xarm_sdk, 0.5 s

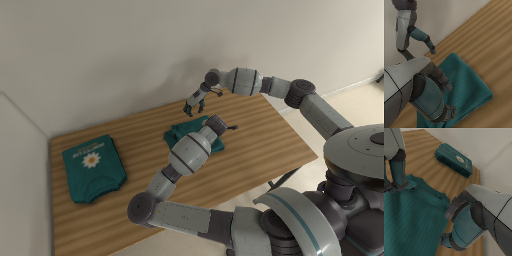R 819 138 145, 1 -6 -100, 2 100 -6, 37, tips 21 29 153, 29 87 155, 6 87 155. L 614 141 148, -12 1 -99, -98 15 12, 37, tips 21 -29 153, 30 -87 155, 6 -87 155. Base. Camera 99 501 1080, 53 -26 -81, -40 -92 3
right.set_servo_cartesian([819.1, 137.8, 145.0, -176.5, 0.4, 179.0])
right.set_gripper_position(266)
right.move_thumb(21.3, 29.2, 153.3)
right.move_index(29.4, 86.6, 154.7)
right.move_middle(5.5, 87.1, 154.7)
left.set_servo_cartesian([614.0, 141.2, 147.7, 173.0, -0.7, -98.6])
left.set_gripper_position(266)
left.move_thumb(21.4, -29.2, 153.1)
left.move_index(30.1, -86.7, 154.8)
left.move_middle(6.1, -87.0, 154.5)
base.move(0.0, 0.0, 0.0)

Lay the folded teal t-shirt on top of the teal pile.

right.set_servo_cartesian([820.5, 95.9, 136.4, -178.8, 0.1, 178.9])
right.set_gripper_position(267)
right.move_thumb(21.2, 29.2, 153.2)
right.move_index(29.4, 86.4, 154.7)
right.move_middle(5.6, 87.2, 154.0)
left.set_servo_cartesian([610.8, 104.5, 138.4, 172.7, -0.2, -79.4])
left.set_gripper_position(265)
left.move_thumb(21.3, -29.3, 153.1)
left.move_index(30.1, -87.3, 154.8)
left.move_middle(5.6, -87.3, 154.7)
